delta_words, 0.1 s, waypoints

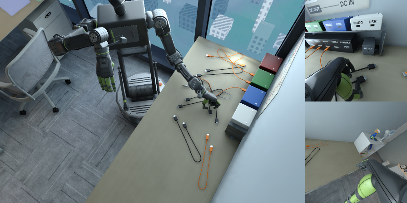R -274 1001 624, 0 100 0, 10 0 -100, 96, tips 15 -12 123, 21 106 124, 4 106 125, -13 107 122, -28 104 102. L 261 1500 671, 2 87 -48, -100 1 -3, 19, tips 17 -23 106, 17 -71 108, 7 -44 74, -10 -41 66, -22 -39 59. Base. Camera 1526, -7 89 44, 100 8 0

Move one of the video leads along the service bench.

R right 0 tipaway 0 L down 6 tipaway 0 open 1t500500500i500500500m500500500r500500500l500500499 B500500499
